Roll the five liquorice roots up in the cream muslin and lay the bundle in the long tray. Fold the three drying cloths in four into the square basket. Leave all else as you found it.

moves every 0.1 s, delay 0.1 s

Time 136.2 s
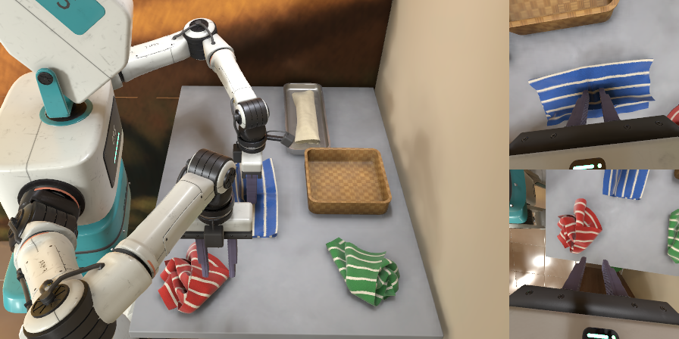C544 R483703392500600500600500499039e444638327 L498735472500600500499500400026e466659539

hold
L500500500500500500496
hold
hold
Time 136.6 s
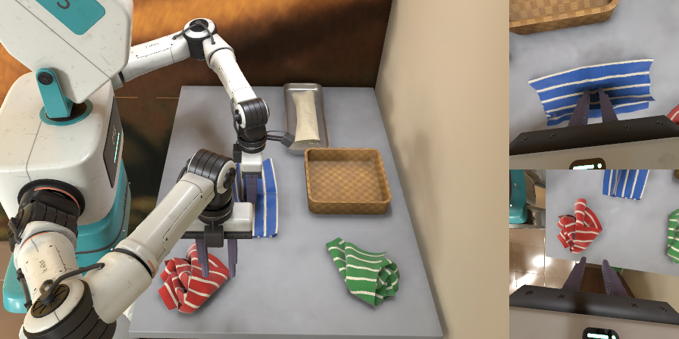C544 R483703392500600500600500499039e444638327 L498735472500600500499500400022e466659539

hold
L500500500500500500496
hold
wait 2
L500501500500500500495
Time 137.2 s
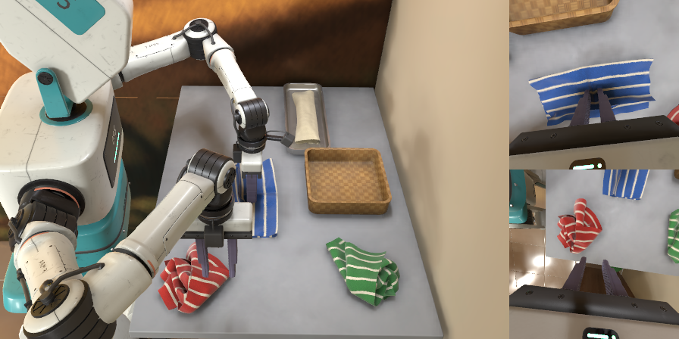C544 R483703392500600500600500499039e444638327 L498735472500600500499500400018e466659539

hold
hold
hold
L500500500500500500497
hold
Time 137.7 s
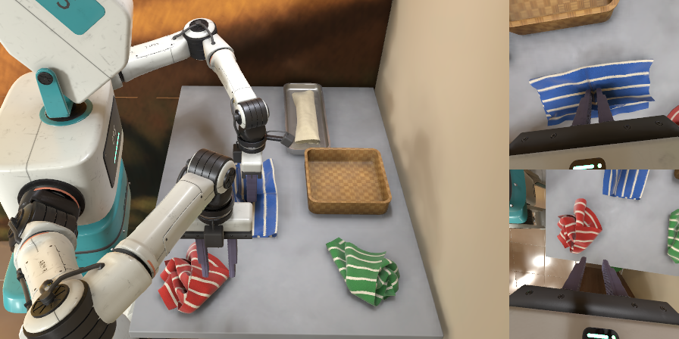C544 R483703392500600500600500499039e444638327 L498735472500600500499500400010e466659539

L500500500500500500497
hold
L500500500500500500504
hold
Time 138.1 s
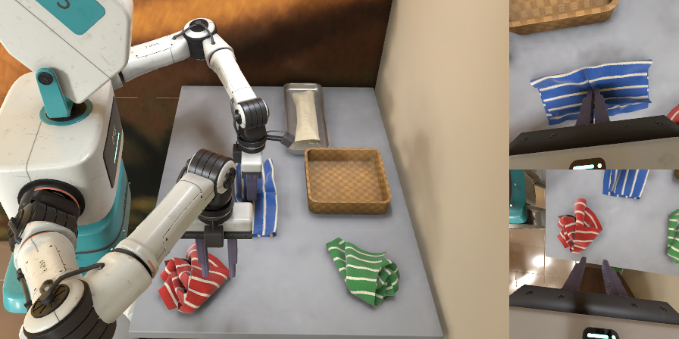C544 R483703392500600500600500499039e444638327 L498735472500600500499500400004e466659539

L500500500500500500495
hold
hold
hold
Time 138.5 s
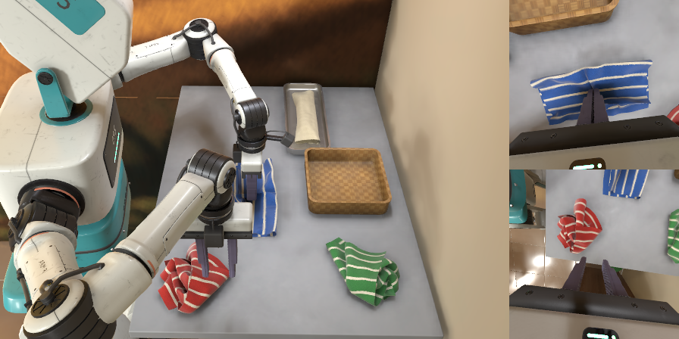C544 R483703392500600500600500499039e444638327 L498735472500600500499500400002e466659539

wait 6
L500500500500500500510
L500499500
L500494501499500500500
L500488502499500500523
L500486502499500500500
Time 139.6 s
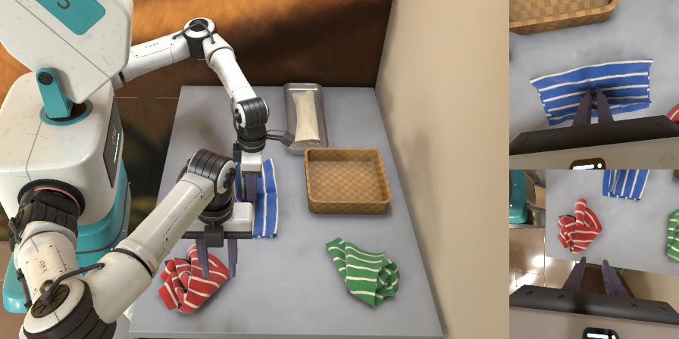C544 R483703392500600500600500499039e444638327 L498734472500600499499499400012e466658540

L500487503499500500500
L499492506499500500500
L499498510499500500500
L499501515498500500500
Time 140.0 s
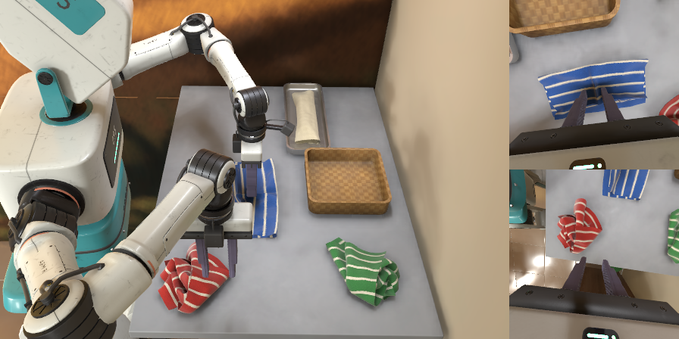C544 R483703392500600500600500499039e444638327 L498729474500600498499498400035e465656542

L500501520
L500501524499500500500
L499501527499500500500
L499501528499500500500
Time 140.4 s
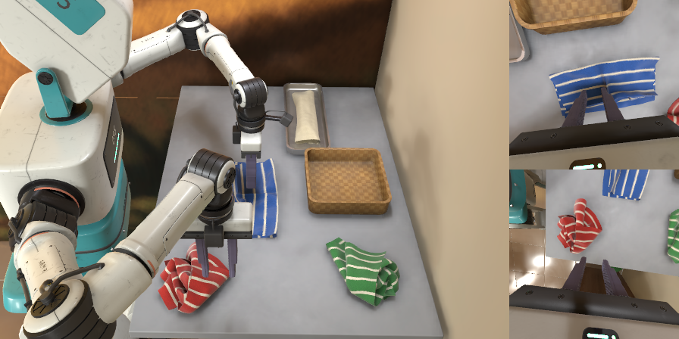C544 R483703392500600500600500499039e444638327 L498729482500600496499496400035e461657550

L499501528499500500500
L499501526e485499518
L499500524499500501500
L500500520
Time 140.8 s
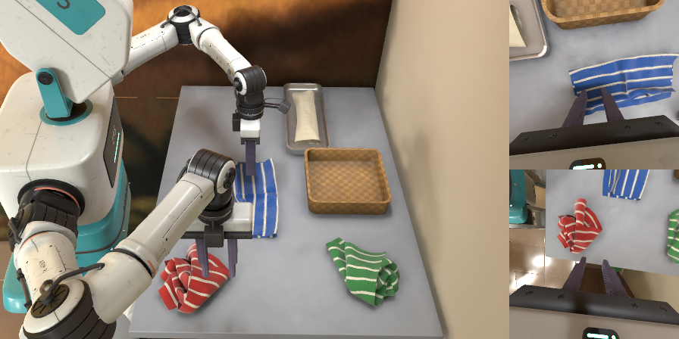C544 R483703392500600500600500499039e444638327 L498730494500600494499494400035e454658559

L500501516
L500501508
L500500503
L500500500
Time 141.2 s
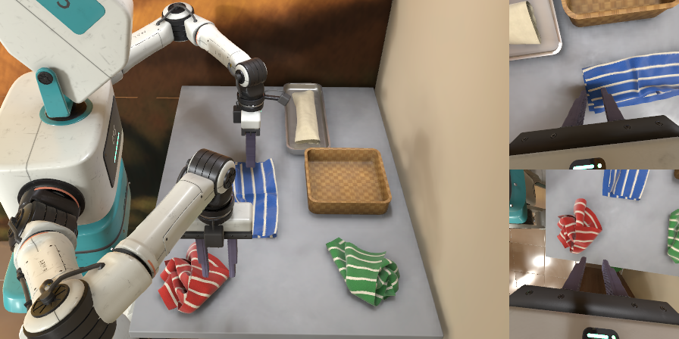C544 R483703392500600500600500499039e444638327 L498730501500600493499493400035e450659563

hold
hold
L500502499
L500505499
L500507499
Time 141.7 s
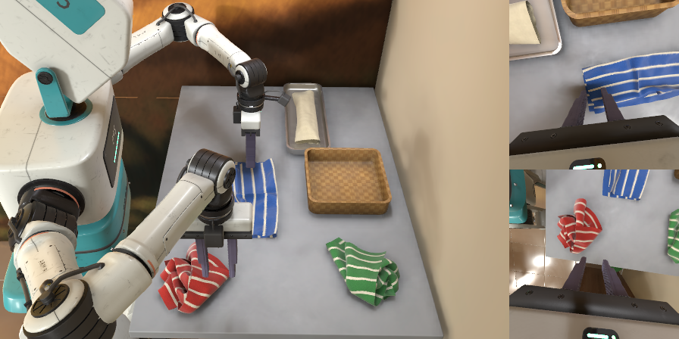C544 R483703392500600500600500499039e444638327 L498730501500600493499493400035e450659563

L500508499
L500507499
L500506499
L500505499
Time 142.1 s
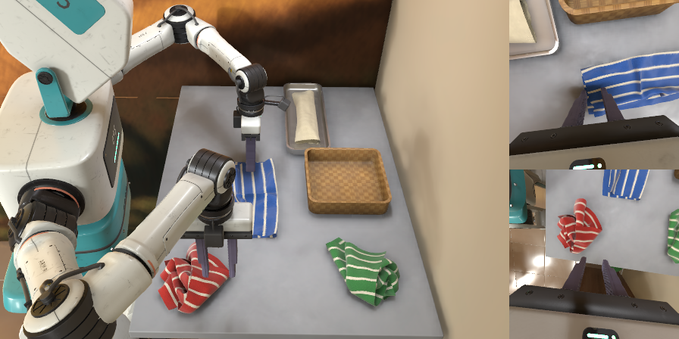C544 R483703392500600500600500499039e444638327 L498734500500600493499493400035e451660563

L500505500
L500504500
L500503500
hold
L500503500500500500496
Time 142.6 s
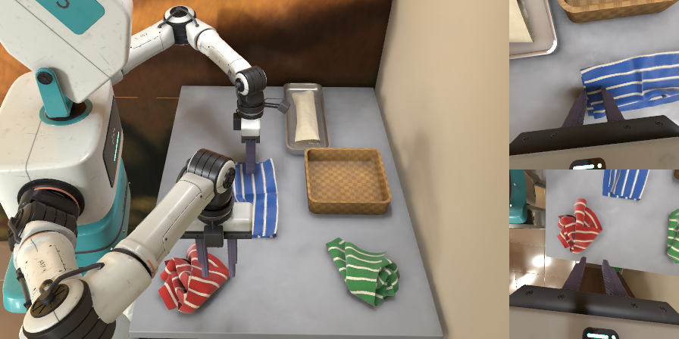C544 R483703392500600500600500499039e444638327 L498735500500600493499493400035e451661563

hold
hold
L500503500499500500497
L500503500499500500490
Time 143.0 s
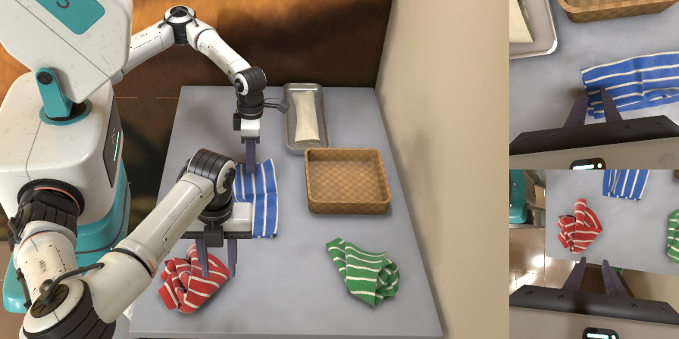C544 R483703392500600500600500499039e444638327 L498735500501600493499493400029e451661563

hold
L500502500500500501510
hold
hold
